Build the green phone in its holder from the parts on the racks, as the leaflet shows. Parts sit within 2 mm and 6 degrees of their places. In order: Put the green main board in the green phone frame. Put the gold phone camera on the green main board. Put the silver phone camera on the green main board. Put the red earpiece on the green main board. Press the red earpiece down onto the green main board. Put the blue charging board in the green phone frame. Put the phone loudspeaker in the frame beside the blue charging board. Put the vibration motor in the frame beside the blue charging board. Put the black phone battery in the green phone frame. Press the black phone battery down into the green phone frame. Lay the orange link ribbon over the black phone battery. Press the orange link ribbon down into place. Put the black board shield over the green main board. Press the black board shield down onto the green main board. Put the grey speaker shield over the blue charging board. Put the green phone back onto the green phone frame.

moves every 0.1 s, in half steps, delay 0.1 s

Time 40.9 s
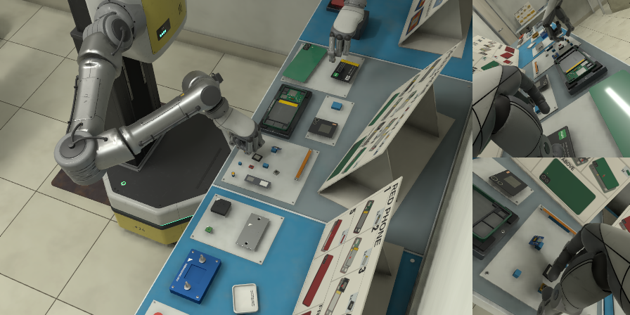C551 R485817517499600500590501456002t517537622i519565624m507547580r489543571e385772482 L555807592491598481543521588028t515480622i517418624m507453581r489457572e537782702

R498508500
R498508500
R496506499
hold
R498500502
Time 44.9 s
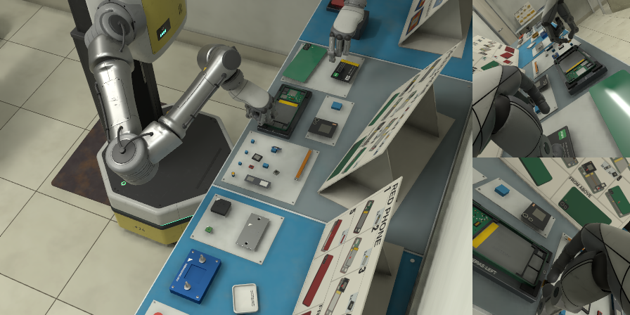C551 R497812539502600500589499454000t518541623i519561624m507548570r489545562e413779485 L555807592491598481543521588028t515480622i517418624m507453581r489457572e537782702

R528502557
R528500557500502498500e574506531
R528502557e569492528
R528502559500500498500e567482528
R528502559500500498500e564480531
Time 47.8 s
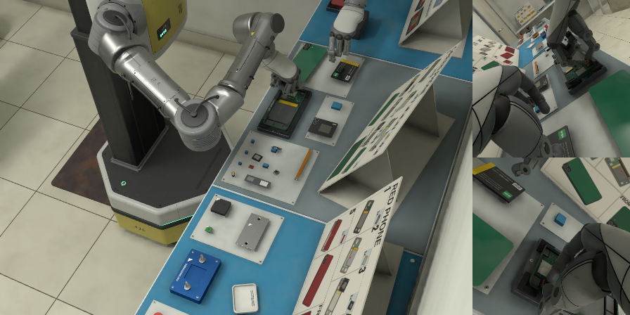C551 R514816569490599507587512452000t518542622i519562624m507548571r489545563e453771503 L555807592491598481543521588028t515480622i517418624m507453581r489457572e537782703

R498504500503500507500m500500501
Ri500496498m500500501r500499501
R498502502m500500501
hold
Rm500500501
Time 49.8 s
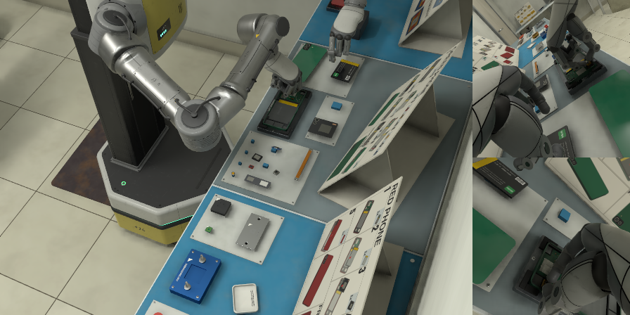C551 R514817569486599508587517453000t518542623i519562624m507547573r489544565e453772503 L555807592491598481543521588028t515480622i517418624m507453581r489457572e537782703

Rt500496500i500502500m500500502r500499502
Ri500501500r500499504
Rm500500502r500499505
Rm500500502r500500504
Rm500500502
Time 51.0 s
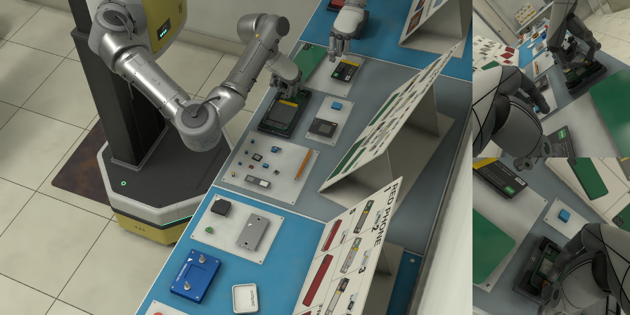C551 R514817569486599508587517453001t518538622i519564624m507547580r489543571e453771503 L555807592491598481543521588028t515480622i517418624m507453581r489457572e537782703

R496494514
R496498518
R494500517
R492502513
R493504509
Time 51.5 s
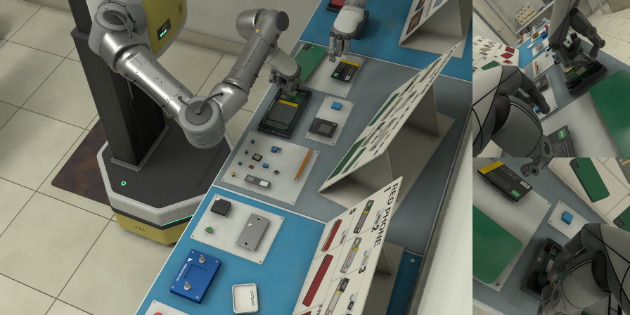C551 R513816572486599508586517453001t518538622i519564624m507547580r489543571e455771505 L555807592491598481543521588028t515480622i517418624m507453581r489457572e537782703

R495506505
R498506502
R498504502
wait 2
R496500501
hold
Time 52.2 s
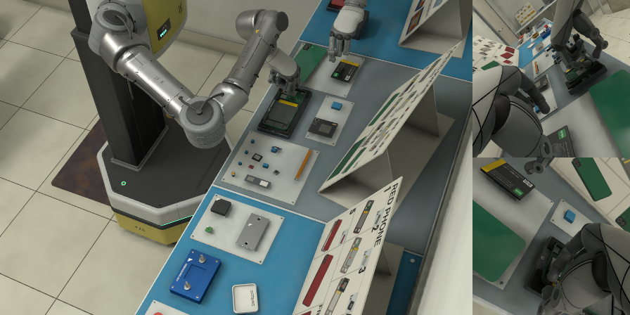C551 R513817573486599508587517453001t518538622i519564624m507547580r489543571e456771505 L555807592491598481543521588028t515480622i517418624m507453581r489457572e537782703

R496500499
hold
hold
R496502501
R496502499
R496500499
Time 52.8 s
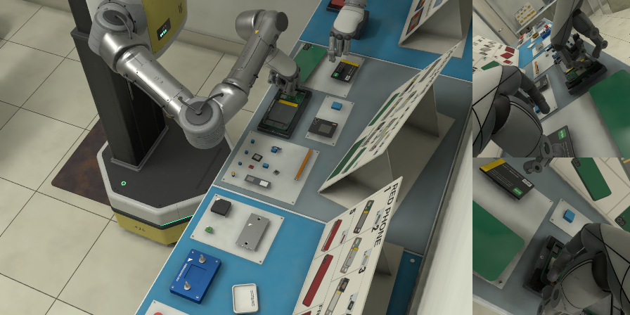C551 R513817572486599508587517453001t518538622i519564624m507547580r489543571e455771505 L555807592491598481543521588028t515480622i517418624m507453581r489457572e537782703

R496500501
hold
hold
R496498501
R496496499
R495494495
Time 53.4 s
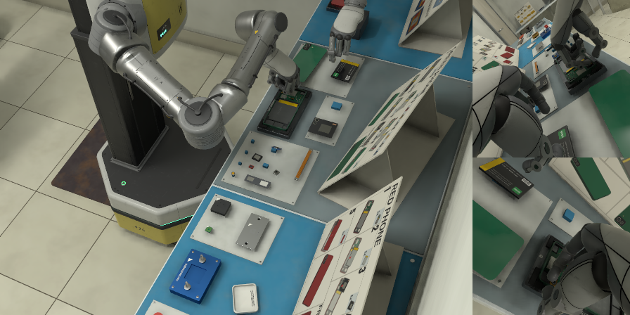C551 R512816572486599508587517453001t518538622i519564624m507547580r489543571e455771504 L555807592491598481543521588028t515480622i517418624m507453581r489457572e537782703

R491496493
R491500493
R493504495
R494506499
R496506501
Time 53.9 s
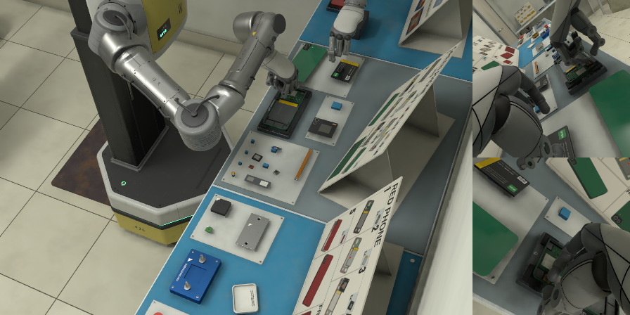C551 R511816570486599508587516453001t518538622i519564624m507547580r489543571e453771503 L555807592491598481543521588028t515480622i517418624m507453581r489457572e537782703

R497504504
R497504504
hold
hold
R496498501
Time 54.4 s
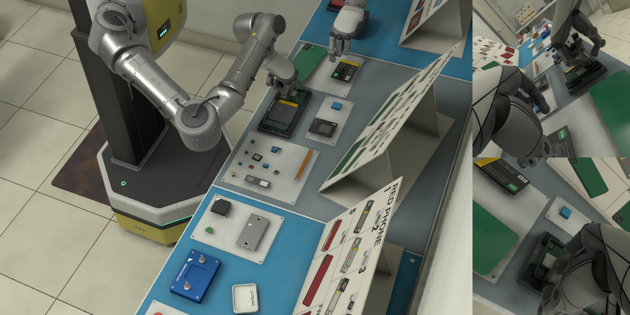C551 R511817570486599508587516453001t518538622i519563624m507547580r489543571e453771503 L555807592491598481543521588028t515480622i517418624m507453581r489457572e537782703

R496492501i499500500
R498486500
R497482495t500498500i500501499
R496480483500502498500i500502500
R494478469498504498500
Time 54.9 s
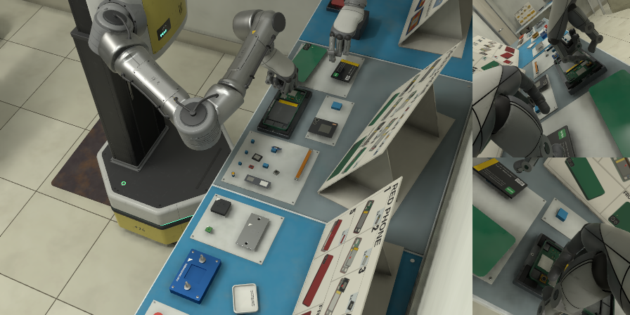C551 R511814569486599508586516453002t518537622i519564623m507547580r489543571e453769502 L555807592491598481543521588028t515480622i517418624m507453581r489457572e537782703

R491482450498506498500
R491488438498508498500e456504470
R490494430497508495500
R488498428497508495500
R488498428497508495500
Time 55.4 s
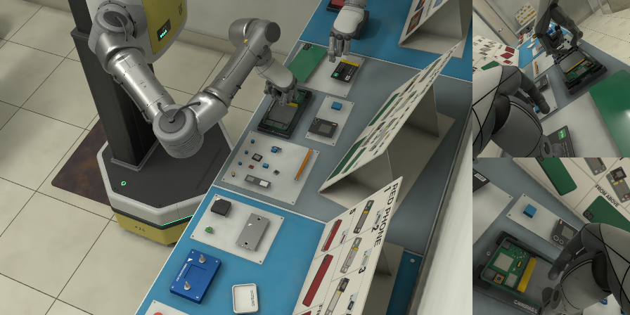C551 R509810553490599507584512447004t517537622i519565624m507547580r489543571e442766495 L555807592491598481543521588028t515480622i517418624m507453581r489457572e537783703

R488500428496508497500
R490500428496508497500
R490500428497510495500
R490500430497510495500
R490500430497508495500
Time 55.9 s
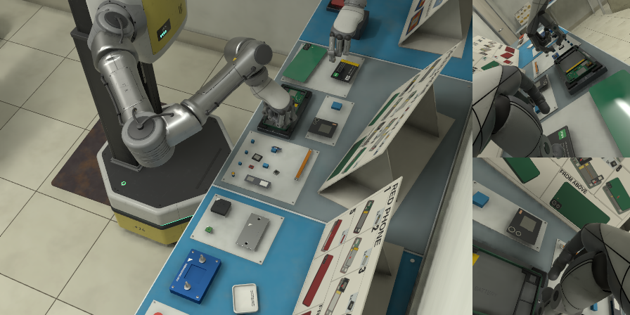C551 R507810532493600505579508440004t517536622i519565624m507547580r489543571e425763487 L555807592491598481543521588028t515480622i517418624m507453581r489457572e537783703

R490502430497508495500
R490502428497508495500
R488502428499508496500
R488504428499508496500
R490512430497508495500
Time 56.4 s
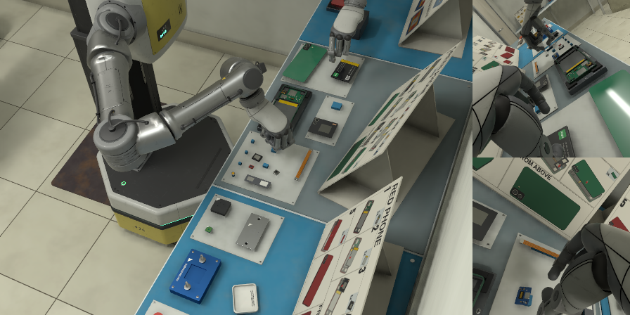C551 R505810512497600503575504434004t517536622i519565624m507547580r489543571e410761483 L555807592491598481543521588028t515480622i517418624m507453581r489457572e537783703

R491520434497508495500
R492528454497508495500
R495530475
R497528490498504498500
R498524498
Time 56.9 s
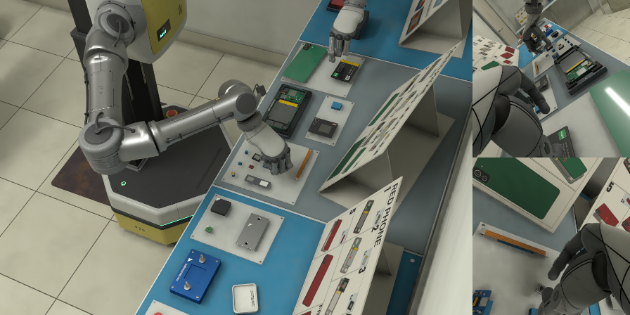C551 R503817499500600501571501430004t517536622i519566624m507547580r489543571e401761482 L555807592491598481543521588028t515480622i517418624m507453581r489457572e537783703

R496520501
R496514501
R498508502
R500506502
hold
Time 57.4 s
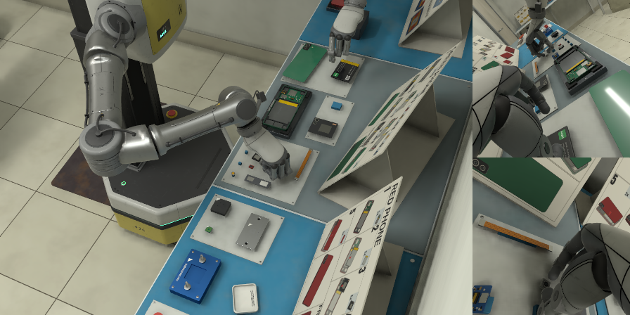C551 R503821498500600501570501429004t517536622i519566624m507547580r489543571e401763482 L555807592491598481543521588028t515480622i517418624m507453581r489457572e537783703

hold
R497502504497500495500t500499501
R497504504493500493500
R497504504
hold
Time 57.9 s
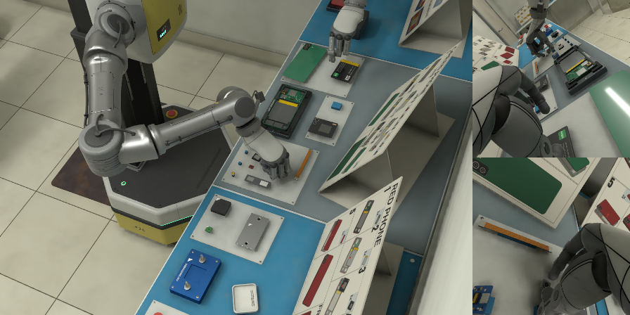C551 R503821498503600498570496429003t517537622i519566624m507547580r489543571e400763482 L554807592491598481543521588028t515480622i517418624m507453581r489457572e537783702

hold
Rt500503501i500496500
Rt501504500i501495500
Rt501505500i501494500
Rt501505500i501494500
Ri500499499
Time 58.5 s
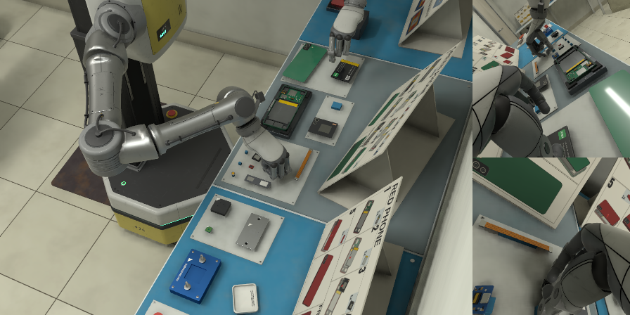C551 R503821498503600498570496429000t518540622i519562624m507547580r489543571e401764482 L555807592491598481543521588028t515480622i517418624m507453581r489457572e537783702

Rt501505500
Rt500502499i500495498
Rt500504498i501492497m500500498r500500498
Rt500504498i501491496m500500496r500500497
Ri501492497r500500497
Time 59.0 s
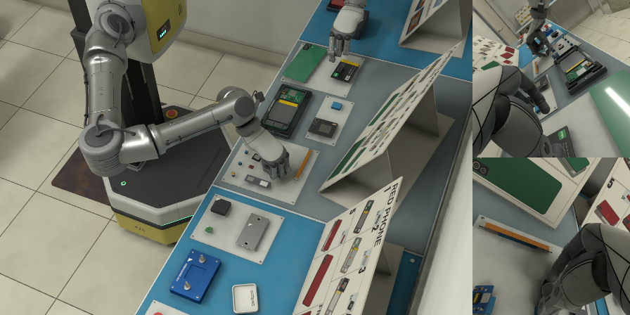C551 R504821498503600498570496429000t518542622i519562625m507547580r489543571e400764482 L555807592491598481543521588028t515480622i517418624m507453581r489457572e537783702

Rm500500497r500500497
Rm500500497r500500497
R498502502
R498498502m500500497r500501497
R495494503
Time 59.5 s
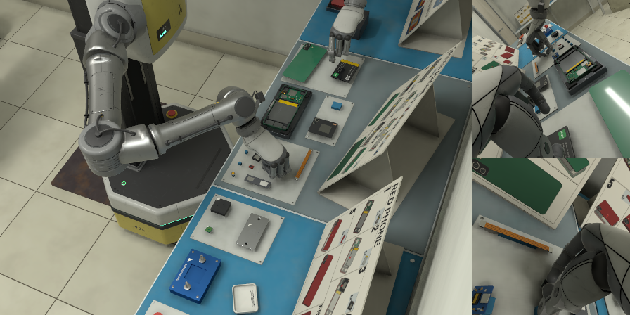C551 R504821498503600498570496429000t518541622i519561625m507547574r489544566e401764482 L555807592491598481543521588028t515480622i517418624m507453581r489457572e537783702

R495490503t500504499i501494497m500500497r500501497
R498488502t500503499i501495497m500500499r500501499
R500488502
R500488502t500504499m500500502r500500502
R498492502
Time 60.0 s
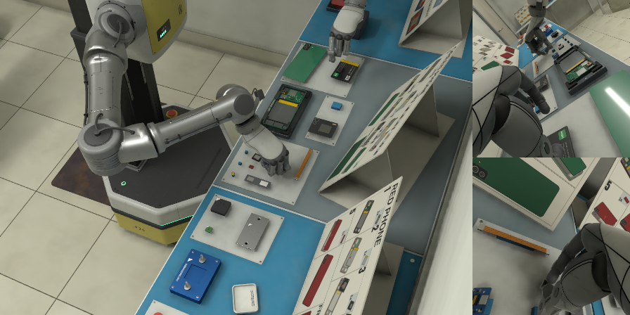C551 R503819498503600498570496429000t518541623i519560625m507547571r489545563e400762482 L555807592491598481543521588028t515480622i517418624m507453581r489457572e537783703

R498496502
hold
hold
hold
R498498502
R497494504
